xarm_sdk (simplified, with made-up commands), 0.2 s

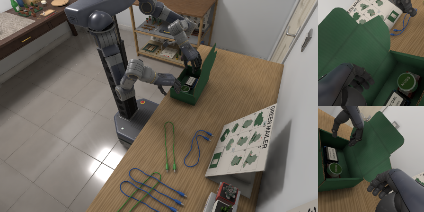R 461 -238 164, 22 8 -97, 68 71 21, 42, tips 15 18 124, 21 75 125, 4 75 125, -12 76 122, -27 77 110. L 473 -1 135, 14 2 -99, -90 42 -12, 47, tips 15 -16 125, 21 -79 126, 4 -76 126, -12 -77 122, -27 -78 109. Base. Camera 756 -826 848, -34 54 -77, 88 48 -5
right.set_servo_cartesian([461.2, -237.9, 163.8, 167.6, 6.0, 134.9])
right.set_gripper_position(373)
right.move_thumb(15.3, 18.0, 124.3)
right.move_index(21.3, 75.1, 125.2)
right.move_middle(4.4, 75.2, 125.1)
right.move_ring(-12.2, 75.8, 121.7)
right.move_little(-27.4, 77.2, 109.6)
left.set_servo_cartesian([473.3, -1.3, 135.3, -173.1, 4.5, -114.3])
left.set_gripper_position(412)
left.move_thumb(15.4, -16.2, 124.7)
left.move_index(21.4, -78.9, 126.0)
left.move_middle(4.4, -76.5, 125.7)
left.move_ring(-12.0, -76.6, 121.9)
left.move_little(-27.1, -77.9, 108.8)
base.move(0.0, 0.0, 0.0)

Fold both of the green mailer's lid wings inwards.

right.set_servo_cartesian([465.9, -234.6, 161.5, 166.3, 9.5, 143.5])
right.set_gripper_position(369)
right.move_thumb(15.4, 18.1, 124.3)
right.move_index(21.3, 75.2, 125.1)
right.move_ring(-12.2, 75.2, 121.8)
right.move_little(-27.4, 77.4, 109.6)
left.set_servo_cartesian([476.7, 13.1, 136.1, -170.6, 7.1, -124.7])
left.set_gripper_position(369)
left.move_thumb(15.4, -21.9, 123.7)
left.move_index(20.9, -73.8, 125.0)
left.move_middle(4.4, -74.1, 124.7)
left.move_ring(-12.1, -76.0, 121.9)
